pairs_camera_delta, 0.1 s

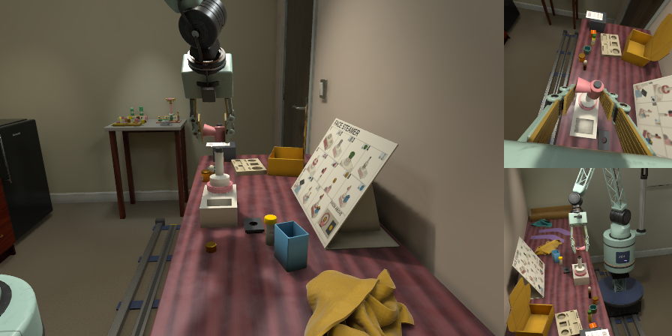R -113 -100 940, -3 63 78, 100 -4 7, 64. Base. Camera 423, 0 -96 -29

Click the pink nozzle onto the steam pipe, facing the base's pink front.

position x=-4 y=+6 z=+5 rotation rx=+6.0 ry=+0.2 rz=+1.2 grip=-10
